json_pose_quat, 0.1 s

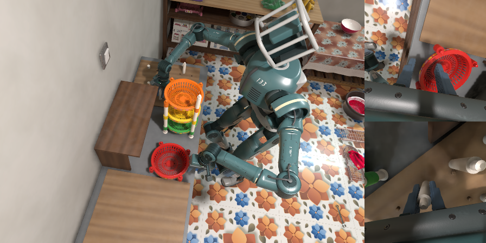R 508 -273 50, 14 14 -98, 71 -70 1, 19. L 460 278 128, 23 -7 -97, 92 -32 24, 40. Base. Camera 713 675 1219, -20 -52 -83, -96 25 8
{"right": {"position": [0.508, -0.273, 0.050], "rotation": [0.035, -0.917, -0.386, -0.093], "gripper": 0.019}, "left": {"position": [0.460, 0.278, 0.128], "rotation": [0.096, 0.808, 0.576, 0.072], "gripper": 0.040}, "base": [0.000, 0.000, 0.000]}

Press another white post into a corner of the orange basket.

{"right": {"position": [0.509, -0.272, 0.056], "gripper": 0.000}}
